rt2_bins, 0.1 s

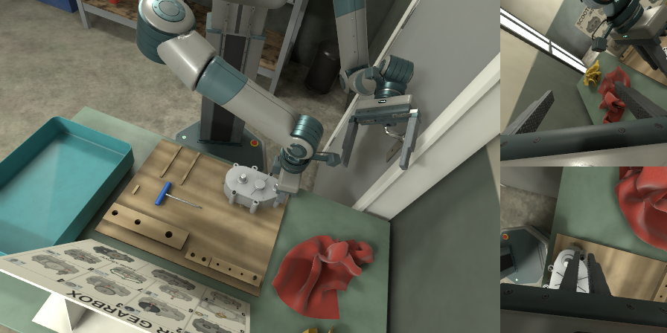R 631 124 79, -6 10 -99, 96 -25 -9, 16. L 643 289 268, 88 -32 -36, -48 -55 -68, 128. Base. Camera 1041 -103 757, -58 17 -79, 4 98 18

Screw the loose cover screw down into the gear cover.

0 128 128 127 129 130 166 222 128 128 128 128 128 128 0 128 128 128
